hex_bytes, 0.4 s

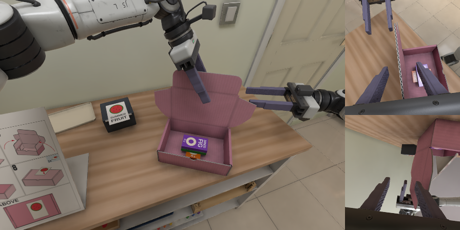R 268 324 415, -97 9 22, -22 -1 -98, 62. L 105 284 391, 48 87 -12, -22 -2 -97, 69. Base. Head 6 45. Camera 499, 0 70 71, 100 0 0

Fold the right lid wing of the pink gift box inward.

800800800800800800846800800800800800800DB8800800800800800
